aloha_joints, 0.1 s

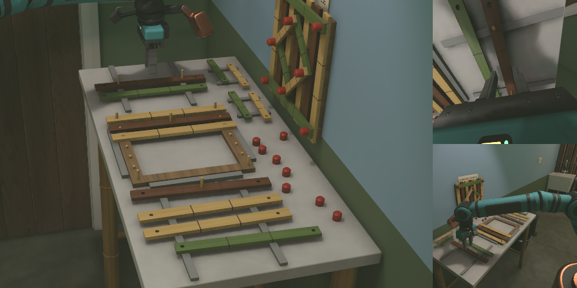R joints -13 31 70 0 79 32, 930 198 60, 0 0 -100, 33 94 0, 33. Camera 56 -1249 853, 52 68 -52, 81 -58 4
[-0.224, 0.533, 1.230, -0.002, 1.373, 0.564, 0.30]

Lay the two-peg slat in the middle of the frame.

[-0.224, 0.538, 1.264, -0.002, 1.334, 0.564, 0.30]
